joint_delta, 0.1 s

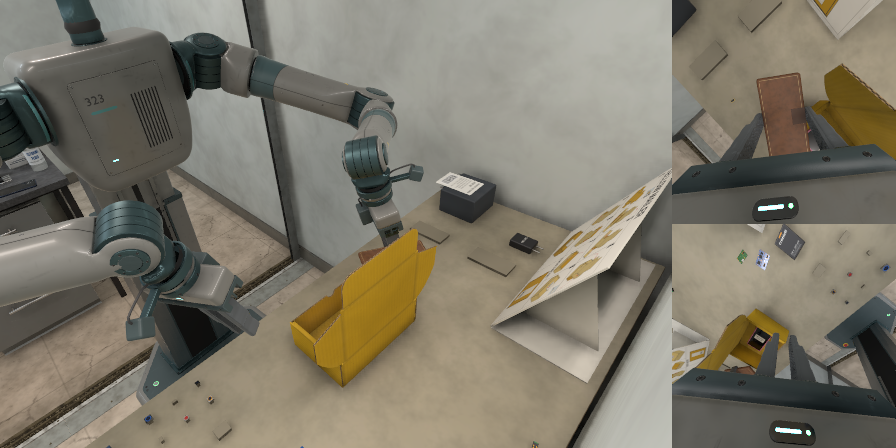R joints 87 40 -88 103 -83 70 -53, 615 -113 199, 2 37 -93, -92 -36 -17, 19. L joints 66 37 -68 100 60 -104 110, 648 254 114, 13 19 -97, 82 -58 0, 77. Torso joints 795. Base. Camera 1050 -301 715, -58 56 -60, 73 68 -8

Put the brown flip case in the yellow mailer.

R500501500501500500501500 L552417431449545491713490 B500500500
